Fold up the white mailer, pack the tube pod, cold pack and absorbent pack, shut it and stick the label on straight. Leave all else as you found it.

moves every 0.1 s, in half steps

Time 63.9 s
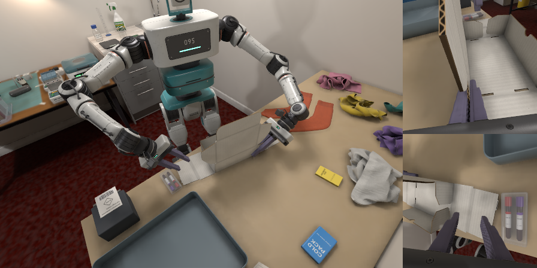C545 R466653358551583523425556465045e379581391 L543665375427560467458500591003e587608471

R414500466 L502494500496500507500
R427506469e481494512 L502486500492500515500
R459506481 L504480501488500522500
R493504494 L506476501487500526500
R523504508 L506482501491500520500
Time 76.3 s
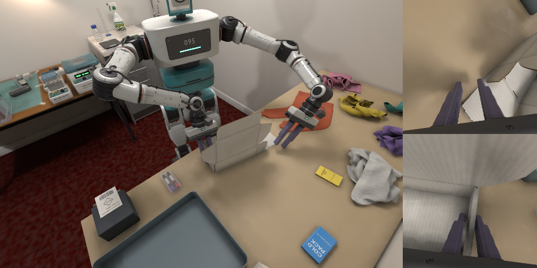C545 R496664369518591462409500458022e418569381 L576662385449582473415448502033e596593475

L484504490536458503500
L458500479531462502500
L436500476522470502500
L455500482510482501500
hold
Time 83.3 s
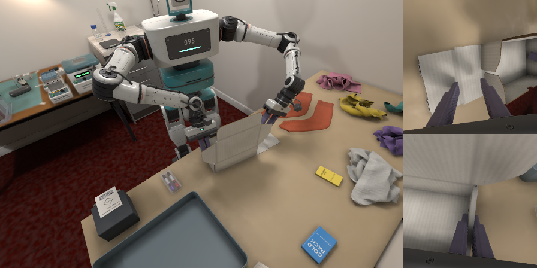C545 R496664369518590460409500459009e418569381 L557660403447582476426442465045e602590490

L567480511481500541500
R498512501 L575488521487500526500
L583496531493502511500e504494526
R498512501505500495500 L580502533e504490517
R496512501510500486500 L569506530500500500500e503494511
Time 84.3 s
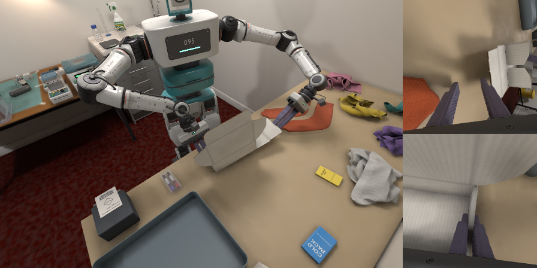C545 R495664368535588468411521459009e403572382 L576658410435570470437428471045e603590500

R500512502499500512500 L489488493
R500512502498500518500 L491484494
R500512502495500519500 L484484492
R500512502495500521500e555490495 L472486487
R500512502495500521500e554490497 L461484482e499498496
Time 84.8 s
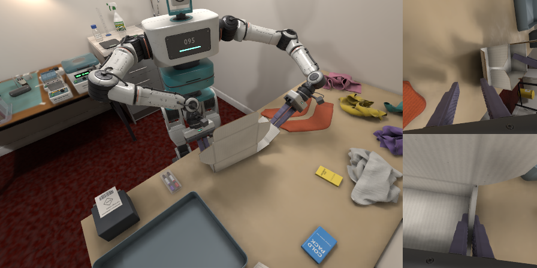C545 R496664368521590461409504459009e414570381 L571654407435570470437428471045e603589500

R500512502498500514500e535496499 L446472476e501496488
L436460469
L428462467
L428474467
L430486468503500495500
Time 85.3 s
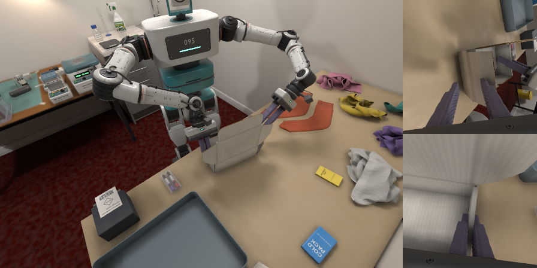C545 R496664368518590460409500459009e418569381 L553645399435570470436429471045e603588494

L434496469508500485500
L444506476514500470500
L461514482519500457500e482468417
L472522487523500450500
L482528491523500448500
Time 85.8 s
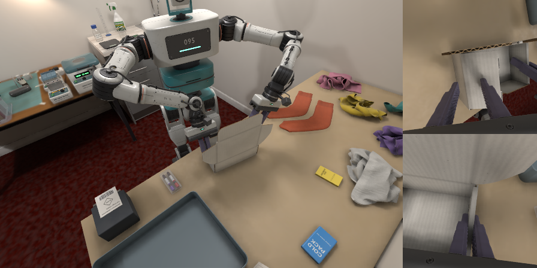C545 R496664368518590460409500458009e418569381 L541648393465592484416461462045e599583474

L491532496523500450500
L500530500522500454500
L506528501518500463500
L504528501513500472500
L497540497
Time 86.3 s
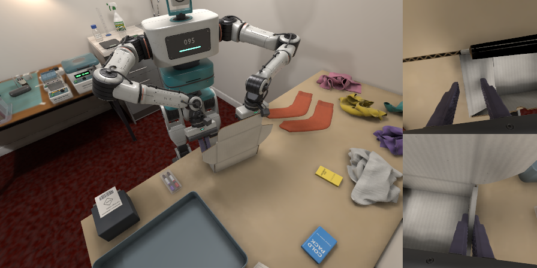C545 R496664368518590460409500458009e418569381 L540655393499600499409499458045e586579453

L491552496503500497500
L498550500e491516494
L507538504
L509522504
hold
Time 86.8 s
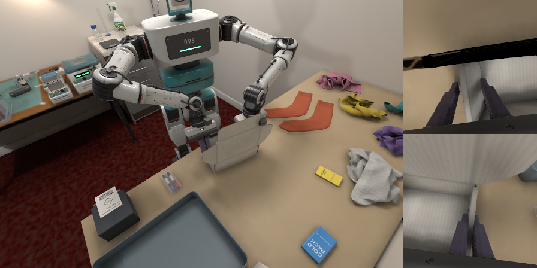C545 R496664368518590460409500459009e418569381 L541664393500600500409500458046e585582452

hold
hold
L503502497500500500462
L505500495
L509500496
L511498499
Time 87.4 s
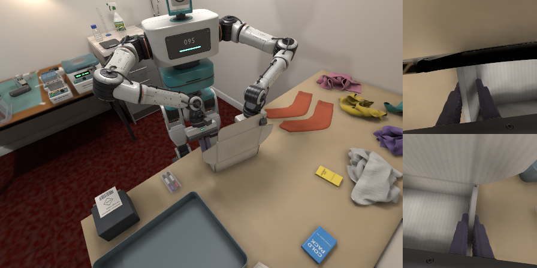C545 R496664369519590460409501459009e418569381 L541664392499600500409499459024e585583452

hold
L500500498500500498500
hold
L500502498500500500497
L500510498
L500520498
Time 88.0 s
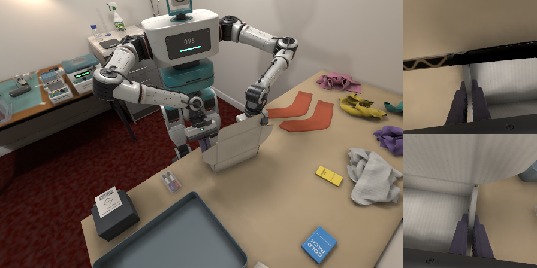C545 R496664368518590460409500459009e418569381 L542664393500600500409500459009e585582453

L500530498
L500534498500498500504
L500522500
R496512501 L499506498
R493512494503502503500 L497502489501500502500
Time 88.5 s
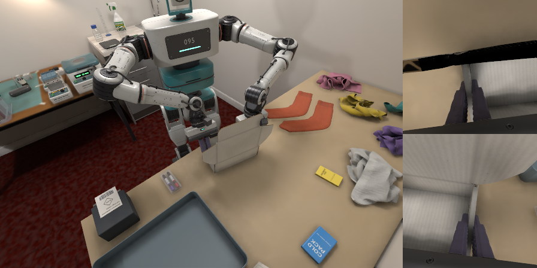C545 R496664368518590460409500459009e418569381 L542665393501600499409500459009e585583453

R487512484503504503500 L494502474501504502500
R484512475504506501500 L491502461502506500500
R481512468504508501500 L491502452502508500500
R481512462503510503500 L490502442502510500500
R478512457503512503500 L490502434500510500500
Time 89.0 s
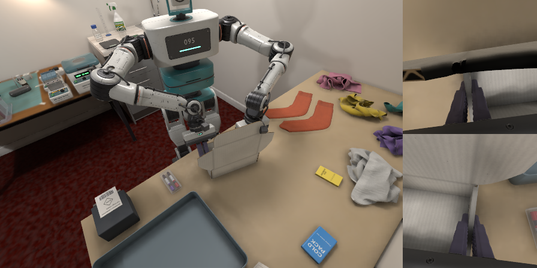C545 R493664361515590459406500466009e416569381 L541665381500600500406500466009e577584445

R476512455504512501500 L487502429500510500500
R476512455504512501500 L487502431500510500500
R479512460502510500500 L489502437500510500500
R484514467502508500500e500500500 L491502446498508500500
R486512476504506501500 L494502457500506500500
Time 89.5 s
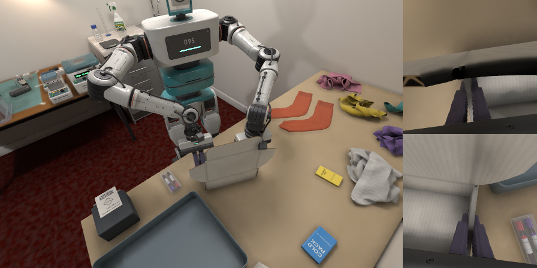C545 R488664348511590457403501476009e414569381 L538665364500600500403500476009e560585435

R488512482504506501500 L496502468500504500500
R492512490 L499502481
R496512499 L500502494500500500500
hold
hold
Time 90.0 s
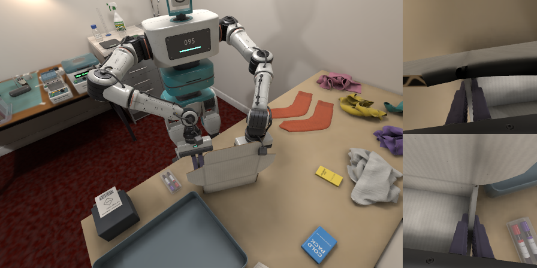C545 R487664346510590457402500479009e413569381 L537665360500600500402500479009e554585432

L500502500500498500513
hold
L500502498
hold
hold
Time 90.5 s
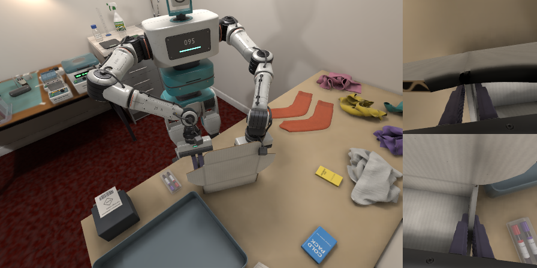C545 R487664346510590457402500478009e413569381 L537665360500600500402500478022e554585432

hold
L500496500
L501470496500502500500e505478497
L501442494e507464496
L501426496e509460496
L498428500e509464498
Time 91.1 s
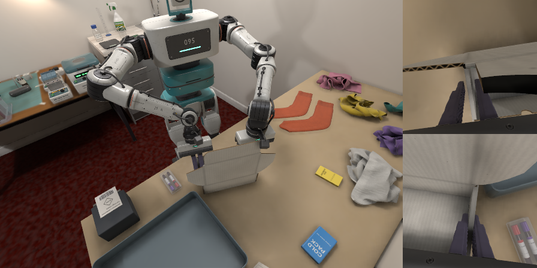C545 R487664346510590457402501478009e413569381 L537654359500600499402500479022e556579432

L486460497e493480494
L471496493e476496490
L477516494
L492522498
L502528500
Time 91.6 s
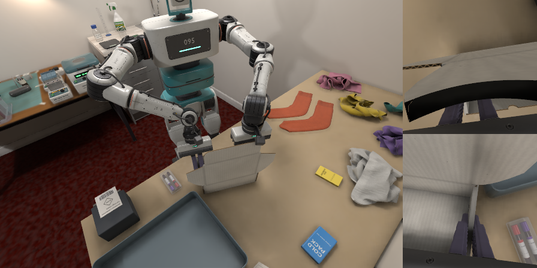C545 R487664346510590457402500478009e413569381 L533650358500600500402500479022e553577431

L500536500
L502542500
L502546500
L504546501
hold
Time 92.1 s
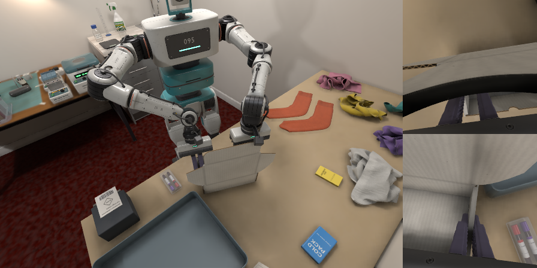C545 R487664346510590457402501478009e414569381 L533651358501600499402501479022e552578430

hold
R498512501504500501540
R498512501504500501540
R498512501504500501540 L502546500
R498512501504500501540
R498512501504500501540
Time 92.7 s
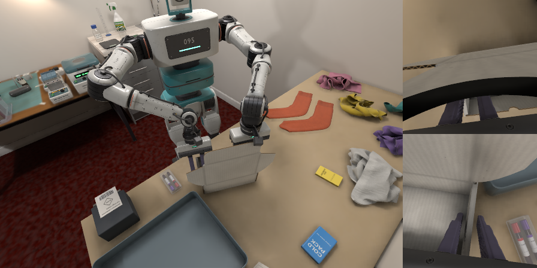C545 R486665346510590458402500479040e414570381 L533651358502600499402502479022e551578430

R503504497502500500532
hold
hold
hold
hold
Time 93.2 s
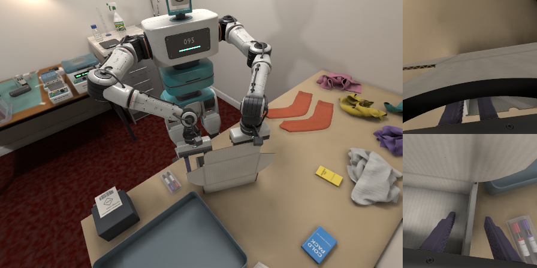C545 R486665346509590458402500479062e414570381 L533651358502600499402502479022e551578430

hold
hold
R500478508 L502544500
R497430530 L501538502
R475408535502494500500 L501528502
R443422523503486503500e417448518 L501514502
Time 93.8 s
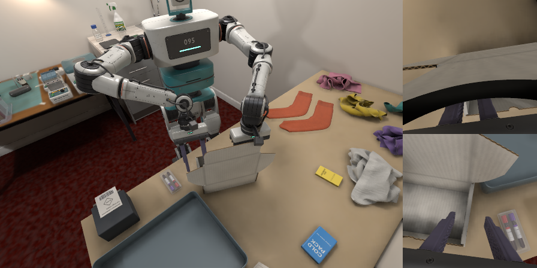C545 R482649352511590459403500475062e407563381 L533651358502600499402501479022e552578430

R416458507505474503500e394466529 L501502502
R395504498505460503500e372496542 L501494502
R386538496505456503500e374518551 L502480500
R388554494506460501500 L500464500
R417546495504472501500 L504458499495514505500
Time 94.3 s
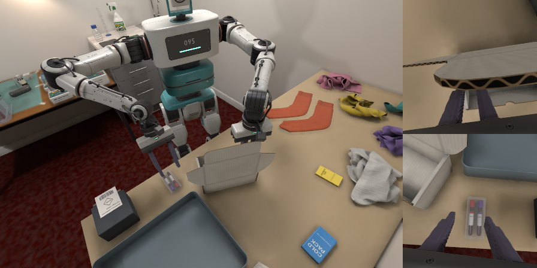C545 R453654351522592469418501443062e375562393 L533645358500600499402499481022e554575431

R462524496501486502500 L510460501485542511500e567480529
R494506499 L517462504478560515500
L519468505475564518500
L513474505475566518500
L509476504477566517500
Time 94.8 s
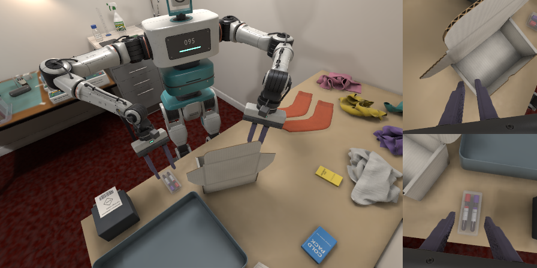C545 R451656351523593470420500440062e371564395 L537636360482597483406488533022e574574441

L509476504477564517500
L509476504475564516500
L511474507475566516500e520510518
L510472509475566516500e512508511
L514466512473564516500e507508506
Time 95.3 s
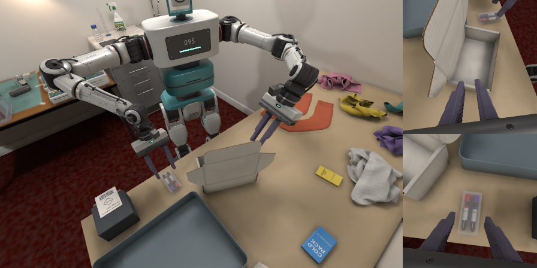C545 R451656351522593470420500440062e371564395 L540628362453586482451492587022e581578448

L521462516475566516500e495498497
L519468513481552512500e488494489
L507484506490524506500
hold
L500502500
hold
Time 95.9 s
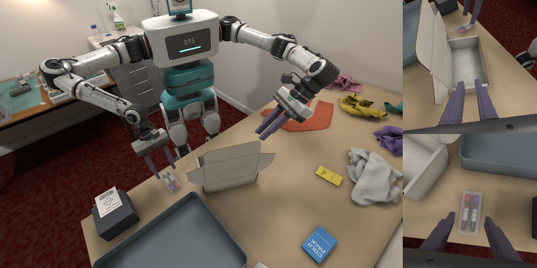C545 R451656351522593470420500440062e371564395 L543622364442581488479500598022e580578447

R503514495
R510536486
R511548482500498500500
R512544485
R509530490
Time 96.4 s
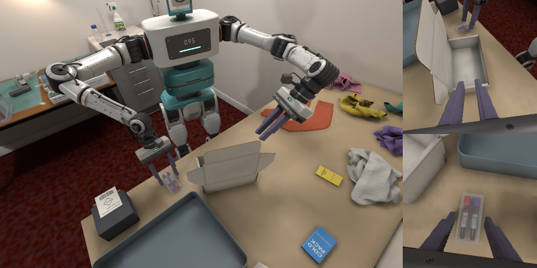C545 R453664348523593470420500440062e376567392 L543622364442581488479500598022e580578447

hold
R500502500
hold
hold
R500500500500500500497
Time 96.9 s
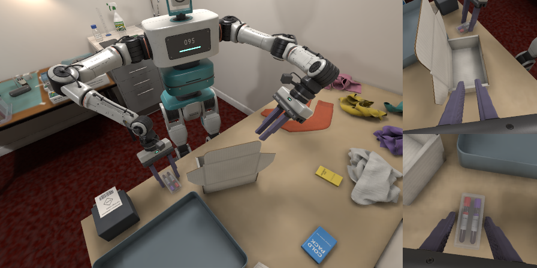C545 R454667347523593470420500440062e377568391 L543622364442581488479500598022e580578447

hold
hold
R500500500500500500497
hold
R500500500500500500497
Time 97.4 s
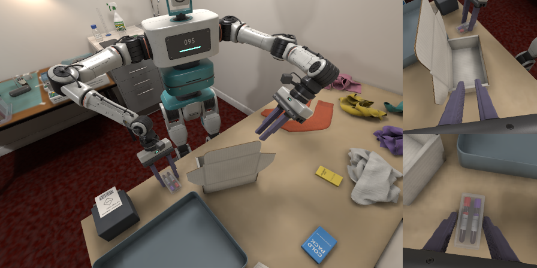C545 R454667347523593470420500440053e377568391 L543622364442581488479500598022e580578447

hold
R500500500500500500497
hold
R500500500500500500497
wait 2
R500488500
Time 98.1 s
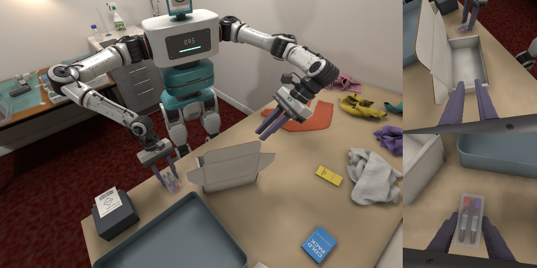C545 R454666347523593470420500440049e377568391 L543622364442581488479500598022e580578447

R502464500
R523438500500506500500e504470499
R555416502500514500500e537458483
R587416508500522500500e570460468
R605434516500528500500e599466461
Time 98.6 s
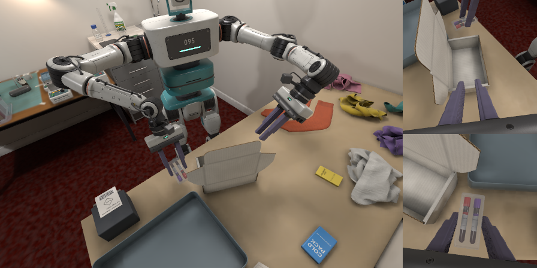C545 R468647349519593467413500450049e384560388 L543622364442581488479500598022e580578447

R614458521500532500500e619472462
R623482519500536500500e640486467
R621506510500534500500e642504478
R611530501500526500500e631524490
R580556493500516498500e596538497
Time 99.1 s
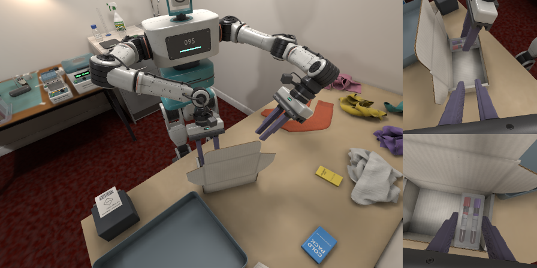C545 R500648352508593464403499477049e421559382 L543622364442581488479500598022e580578447

R537582493499508498500e552550499
R506586493e519548499
R497570495
R498544500
R498518500
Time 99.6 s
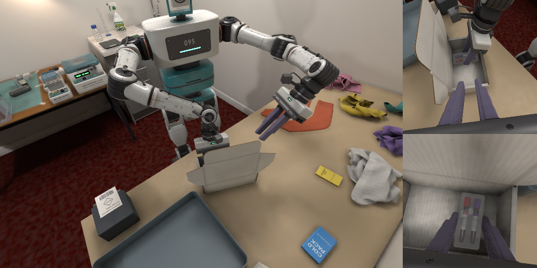C545 R502665351508593463402500480049e430570382 L543622364442581488479500598022e580578447

hold
hold
hold
R500500500500500500513 L500500500500500500540
L500500500500500500540
L500500500500500500540
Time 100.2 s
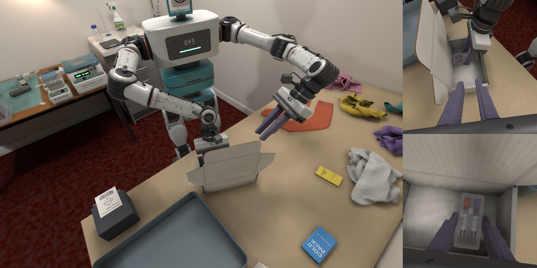C545 R502666351508593463402500480055e429570382 L543622364442581488479500598035e580578447

L500500500500500500536
hold
hold
R500474502 L524508519500496498500
R499428506500498500500 L566520550502486499500
